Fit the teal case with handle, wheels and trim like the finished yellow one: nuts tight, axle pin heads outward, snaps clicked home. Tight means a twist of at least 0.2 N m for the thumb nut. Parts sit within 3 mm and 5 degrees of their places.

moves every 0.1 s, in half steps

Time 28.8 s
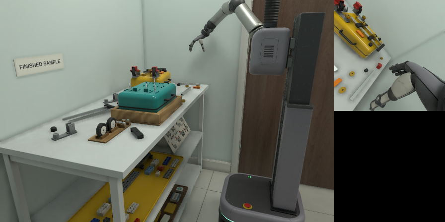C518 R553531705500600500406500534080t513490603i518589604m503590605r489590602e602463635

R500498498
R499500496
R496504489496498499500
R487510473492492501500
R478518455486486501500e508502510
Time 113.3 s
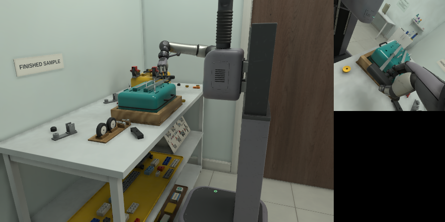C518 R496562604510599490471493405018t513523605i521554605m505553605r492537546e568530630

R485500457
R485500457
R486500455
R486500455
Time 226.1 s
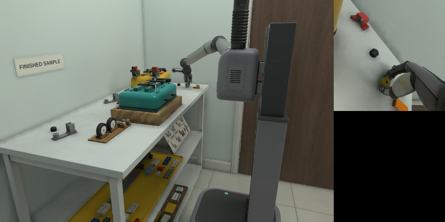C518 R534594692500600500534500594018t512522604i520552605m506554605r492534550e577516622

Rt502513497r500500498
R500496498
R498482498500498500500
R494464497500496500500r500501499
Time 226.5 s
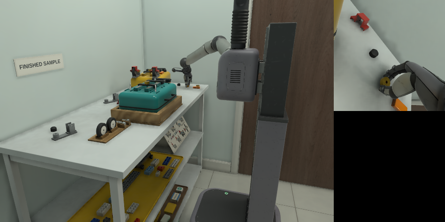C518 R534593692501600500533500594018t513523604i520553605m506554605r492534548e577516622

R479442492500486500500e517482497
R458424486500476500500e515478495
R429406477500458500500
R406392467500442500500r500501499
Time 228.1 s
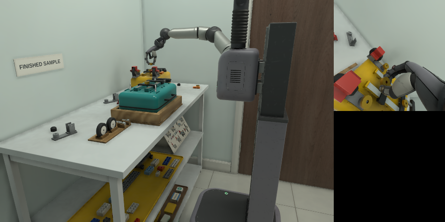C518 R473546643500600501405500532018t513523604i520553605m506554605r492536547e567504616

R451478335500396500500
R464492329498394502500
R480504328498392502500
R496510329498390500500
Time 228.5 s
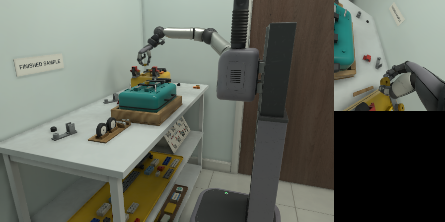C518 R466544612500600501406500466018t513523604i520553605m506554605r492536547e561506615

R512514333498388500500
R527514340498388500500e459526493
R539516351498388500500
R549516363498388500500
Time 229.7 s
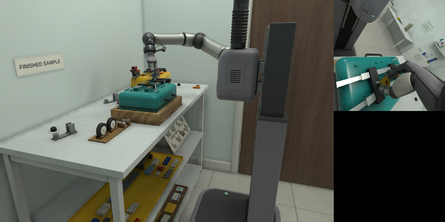C518 R482552566500600499517499401018t513523604i520553605m506554605r492536547e546512609

hold
hold
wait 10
R503498496
hold
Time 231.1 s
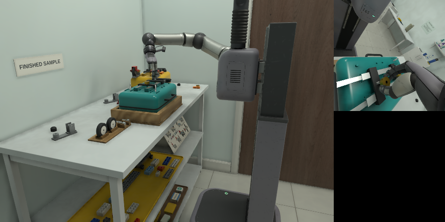C518 R483552566500600500518500402018t513523604i520553605m506554605r492536547e546512609

Rt500513496i499494499
hold
hold
R506502499
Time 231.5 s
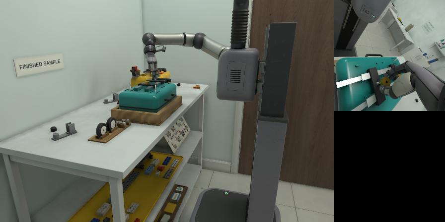C518 R483552566500600500518500402018t512523604i520553606m506554605r492536547e546512609

R512506500
hold
R506504499
R502502498
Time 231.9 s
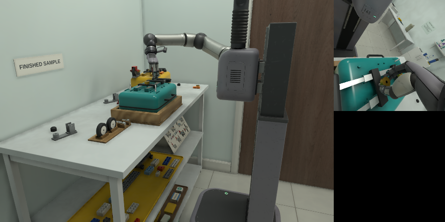C518 R484553566500600500518500402018t512523604i520553606m506554605r492536547e547512610

R500502498
R500504498
R500504498
R500504498
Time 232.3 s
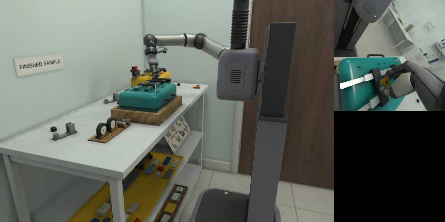C518 R484554566500600500518500402018t512523604i520553606m506554605r492536547e547512610

hold
hold
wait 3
Rt502512497m499494498
hold
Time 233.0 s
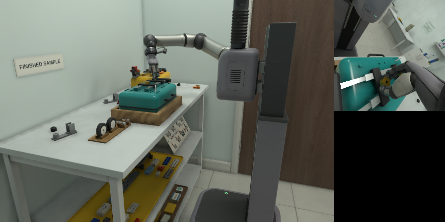C518 R484554566500600500518500402018t513523604i520553606m506554605r492536547e547512610

hold
hold
hold
R500504498t501516495i499492497m500493497
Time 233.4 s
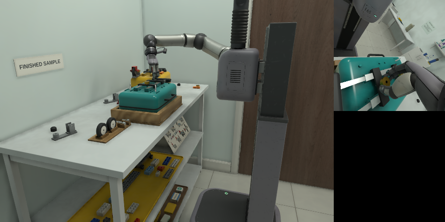C518 R484554566500600500518500402018t513523604i520553606m505554605r492536547e547512610

R500506498i499491497m500492497
R500508498t501518495i498490497m500491497
R500504498500506500500
R500502498502542500500e531502520
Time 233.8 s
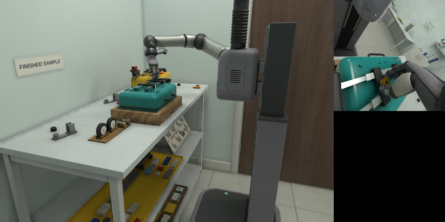C518 R484555566500600500515500401017t513523604i520552606m505553605r492536547e547513611

R500502498502582500500
R500502498502614500500
R498502498500628500500
R498502498498632500500
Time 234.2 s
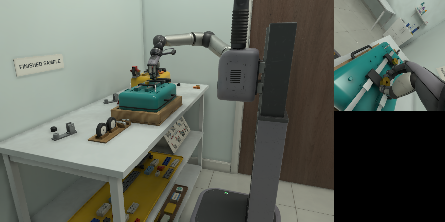C518 R484555566500600502455501411017t512523604i520552606m505554605r492536547e558510615

R498502498498632502500e570438496
R498502498498630502500
R498502498500626502500
R500502498500622502500
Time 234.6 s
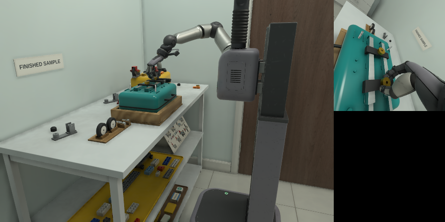C518 R484555566501600501407501464017t512523604i520551606m505554605r492536547e568497612

R500502498500622502500
R500502500500624502500t504518494i499492497
R500502500500628502500e468410364
R500500500502632502500
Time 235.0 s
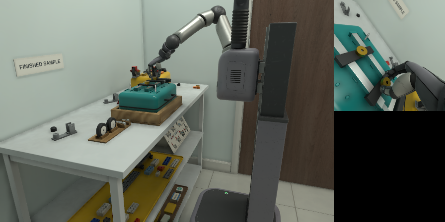C518 R484556566501600499405501533017t511523604i520552605m505554605r492536547e566479593

R500500500502634502500e442456372
R500500500502636500500
R500502498502634500500e428496393
R502502498502634500500
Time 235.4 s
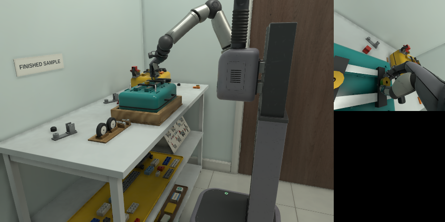C518 R484556567500600500455500589017t512523604i520552605m505554605r492536547e556473573

R503502496502632500500e424526423
R503502496500632500500
R503502496500632498500t504517495
R501502496500632498500t502508498i499496499m500496498e429550467
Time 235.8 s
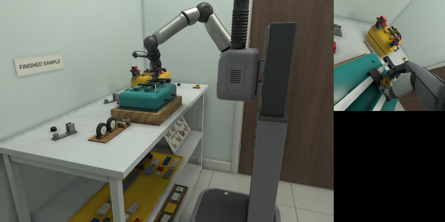C518 R484556567500600500529500596017t514523604i521552605m505554605r492536547e545478561

R501502496500632498500t499500500i500499500m500501500
R501500496500606500500t499498500i500501500m500502500
R501498494500564500500t499497500i500502500m500502500
R501496494500500500500t500496500i500503500m500503500e500500502
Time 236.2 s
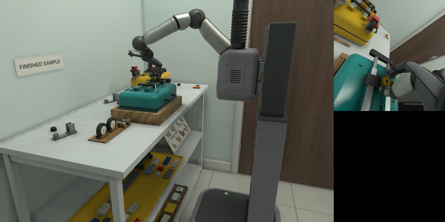C518 R484556567500600500575500567023t512521604i521555606m506557606r492536547e536485559

R503496496500438500500t500494500i500509499m500506500r500499502e528474505
R502496498500392500500t500496500i499509499m500506500r500499504
R502498500500370500500m500503500r500500505e565450522
R500498498500362500500i499501500r500499505
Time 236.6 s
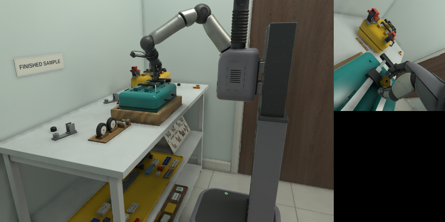C518 R484556567500600500526500596035t512516604i520564605m506563606r492535551e542479560

R500498498500360500500r500499504e578458553
R500498498500360500500i500498500r500499503
R500498498500360500500e578478587
R500498498500362500500
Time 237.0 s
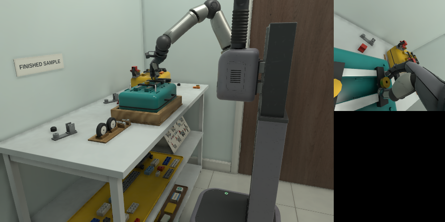C518 R484555567500600500457500590034t512516604i520563605m506563606r492534555e555473570

R501498496500362502500e572514619
R503500496500360502500
R502500498500360500500
R500500498500366500500e542590648
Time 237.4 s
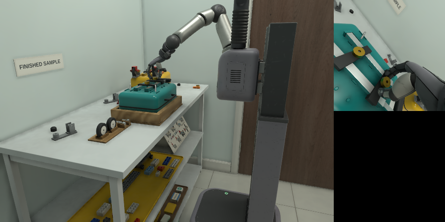C518 R484555566501600500403501523034t512516604i520562605m506563606r492534555e566477591

R500500500500372502500
R498500502500378502500
R499498504500380502500
R500498502502378502500
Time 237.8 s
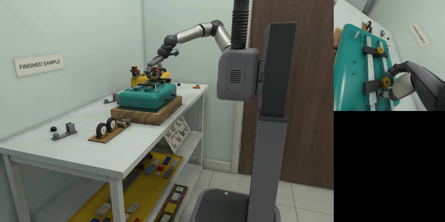C518 R484556566501600500407501462034t512516604i520562605m506563606r492534555e568495611

R500498500500372502500
R500498500500366502500
R500498498498362502500e421564498
R501498496498358502500
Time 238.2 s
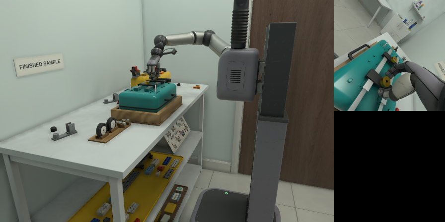C518 R484555567501600501466502406034t512516604i520562605m506563606r492534555e560508615

R499498496496358501500
R501498496498358502500t500503500i500497500m500496499
R501498496498358502500t500505500i500491500m500494499
R501498496498364500500i500496500m500495500
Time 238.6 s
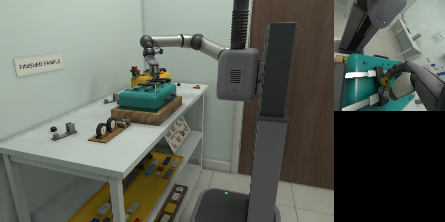C518 R484555567499600500545501411026t512519604i520557605m506558605r492534555e543513608

R501498496498400500500t500504500i500495500m500496500
R503498496500444498500t500504500i500499500m500496500
Rt500504500i499500500
Rt500501500i499498500m500499500
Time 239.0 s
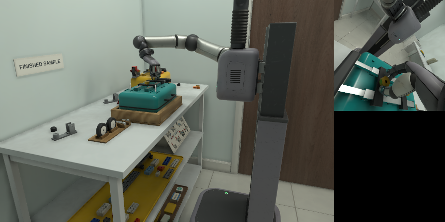C518 R484555566500600500572500431021t512522605i520556605m506555605r492534555e535514600

Rt501508498i499495499m500497499r500500499
Rt502514496i499492498m499494498r500500497
Rt502517495i499492498m499493497
Rt502517495i499491498m500492497r500500498
Rr500500498
Rr500500498
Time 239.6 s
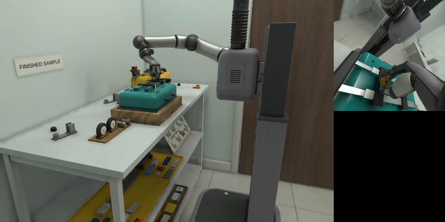C518 R484555566500600500572500431018t512523604i520554606m505554605r492534551e535514600

Rr500500498
hold
Rr500500498
hold
R500498498500520502500t503523492i498489496m499490496r500501498e510504514
R500498498500562502500t503526490i498487495m499488495
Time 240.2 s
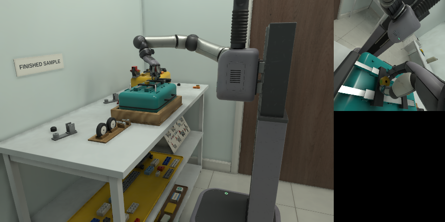C518 R484555566500600500568500427018t512523604i520554605m505553605r492534548e535514601

R500498498500602502500t503527490i498486495m499487495
R502498498500626500500m500488495r499501499
R502498498500636500500t503525490m500489495e598488566
R500498498498640500500t503522492i498488496m500490496r500501499
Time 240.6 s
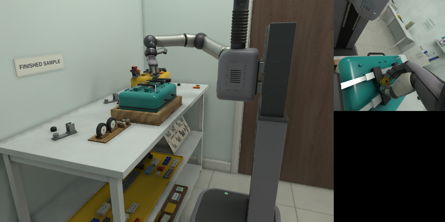C518 R484556567500600501505501400017t511524604i520554605m505553605r491536547e548512610

R500498498498640500500t504519494i498490497m500492497r500501500
R500498498498640502500t504516495i498491497m500493497
R501498496500638502500t503514496i498492498m500494498e582446507
R501498496500632502500t503512497i499493498
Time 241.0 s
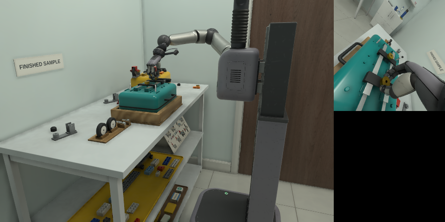C518 R484555567501600502432501427018t512523604i520554605m505554605r491536547e563506616

R501498496498626502500e545398451
R501498496498622502500m500494498
R501498496500622502500e510364386
R503498496502626502500
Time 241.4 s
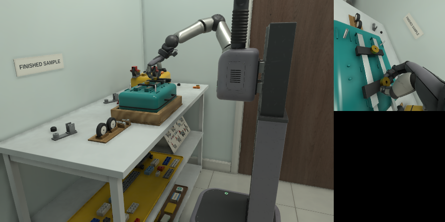C518 R484555566501600500401501488018t510523604i520553605m505554605r491536547e569488605

R502498498502634502500
R500498498502638502500e460418340
R500498498502642502500t506513496i498494498
R500498498502642500500
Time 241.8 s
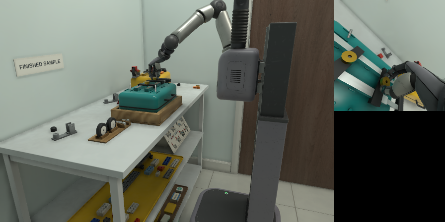C518 R484556567500600499421501562018t511524604i520554605m505554605r491536547e564472580

R501498496504642501500i498492498m500493497e430496382
R499498496502640498500t504517494i498490497m500492496
R499498494502640498500t504522493i498488497m500490496
R499498494502640498500t504523492i498488496m500490496e419540432
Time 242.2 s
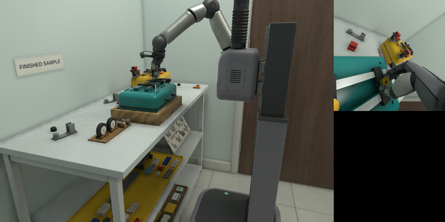C518 R484556567500600499490501600017t512523604i520554606m505553605r491536547e552473563

R501498494502640498500t504521493i498490496m500491496
R501498494500640498500t502509498i499496499m500496499e422556472
R501498494500636498500t500499500i500501500m500501500
R499498494500604498500t500498500i500502500m500502500
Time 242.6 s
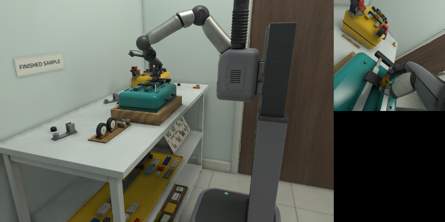C518 R484555567499600500564501577020t512522605i520555606m505555605r491536547e539481556

R499498494500556498500t500497500i500503500m500503500
R501498494500488500500t501496500i500503500m500503500
R503498496500428500500t501495500i500506500m500506500r500499503e534470502
R502498498500386500500r500498505
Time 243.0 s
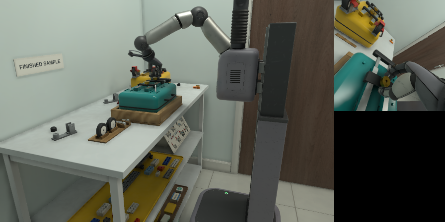C518 R484556567500600500557500582030t513518604i520561606m505560605r491536549e538483555

R502498498500368500500t500498500i500503500r500498506e569448523
R500498498502362500500r500499505
R500498498502360500500e578454551
R500498498502360500500m501500500r500500502
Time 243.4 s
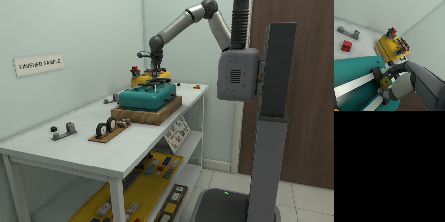C518 R484555567500600500482500598033t513516605i520562606m505562605r491534554e550474560

R501498496500360500500e578476587
R501500496500360500500
R501500496500360500500e567512622
R502500498500362500500
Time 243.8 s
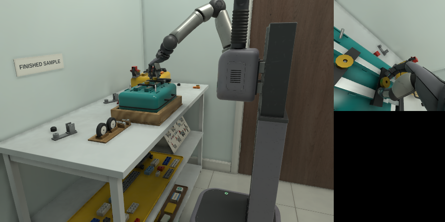C518 R484555566500600500417500555033t513516605i520562606m506562605r491534555e562472576

R502500498500362500500e551562656
R500500498500368502500e537596665
R500500500500374502500
R498498502500378502500
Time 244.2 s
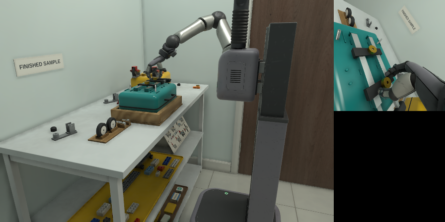C518 R484556566501600500400501492033t513516605i520562606m506562605r491534555e569484602

R499498504500380502500
R500498502500378502500
R500498500500372502500
R500498500500364502500
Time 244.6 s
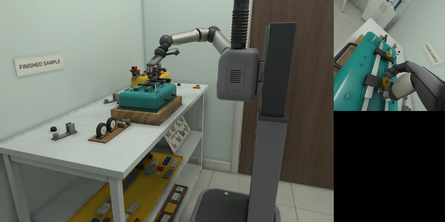C518 R484556567501600501428501430033t513516605i520562606m506562605r491534555e565503615

R500498498500360502500
R501498496498358502500e405546475
R501498496498358502500
R501498496498358502500t500505500i500494500m500495500
